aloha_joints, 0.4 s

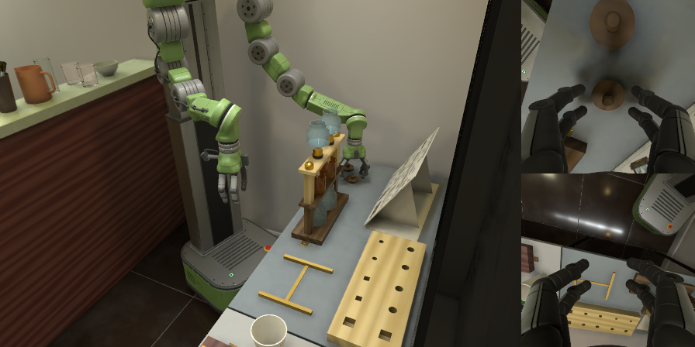R joints 15 -18 77 43 135 127 -3, 484 -307 235, 0 0 -100, -54 84 0, 53, tips 18 -35 146, 18 35 146, -18 35 146, -18 -35 146. L joints 20 9 22 41 156 84 4, 480 340 1, 1 0 -100, 67 74 0, 66, tips 18 41 147, 18 -41 147, -18 -40 146, -18 40 146. Torso joints 823. Base. Camera 1270 -898 878, -64 57 -51, 69 72 -6
[0.345, 0.157, 0.381, 0.710, 2.718, 1.473, 0.062, 0.52, 0.018, 0.041, 0.147, 0.018, -0.041, 0.147, -0.018, -0.040, 0.146, -0.018, 0.040, 0.146, 0.267, -0.314, 1.339, 0.752, 2.355, 2.221, -0.056, 0.42, 0.018, -0.035, 0.146, 0.018, 0.035, 0.146, -0.018, 0.035, 0.146, -0.018, -0.035, 0.146, 0.823, 0.000, 0.000, 0.000]

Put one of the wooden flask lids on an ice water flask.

[0.345, 0.207, 0.320, 0.664, 2.746, 1.398, 0.089, 0.53, 0.018, 0.041, 0.147, 0.018, -0.041, 0.147, -0.018, -0.041, 0.146, -0.018, 0.041, 0.146, 0.267, -0.315, 1.339, 0.752, 2.355, 2.221, -0.057, 0.42, 0.018, -0.035, 0.146, 0.018, 0.035, 0.146, -0.018, 0.035, 0.146, -0.018, -0.035, 0.146, 0.823, 0.000, 0.000, 0.000]
